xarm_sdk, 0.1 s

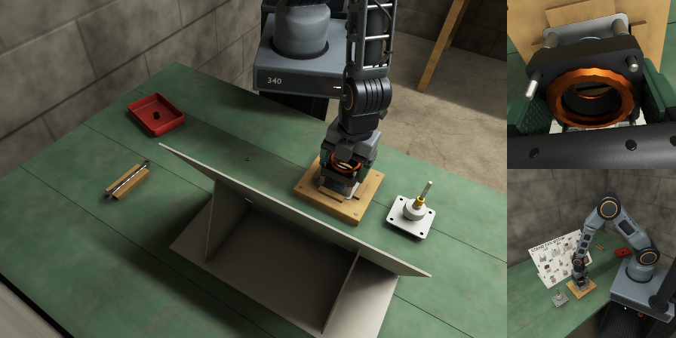R 401 135 880, 1 0 -100, 42 91 0, 80. Base. Camera 967 16 1465, -66 -10 -74, -16 99 1
arm.set_servo_cartesian([400.6, 134.7, 879.6, 179.9, 0.4, 155.4])
arm.set_gripper_position(723)
base.move(0.0, 0.0, 0.0)

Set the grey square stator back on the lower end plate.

arm.set_servo_cartesian([400.6, 134.6, 876.5, 179.9, 0.5, 155.4])
arm.set_gripper_position(632)
